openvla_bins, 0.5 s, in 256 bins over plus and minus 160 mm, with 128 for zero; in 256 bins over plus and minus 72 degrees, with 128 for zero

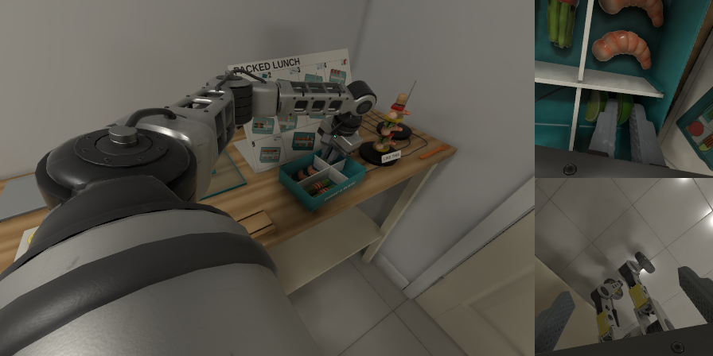R 391 234 -22, 0 73 68, 1 68 -73, 110. L 181 -57 650, -12 59 80, -54 -71 44, 15. Base. Head 59 43. Camera 426, 0 -74 -68

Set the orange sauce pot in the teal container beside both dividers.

128 128 128 128 128 128 255 130 120 118 128 128 128 41 128 128 128 128 128
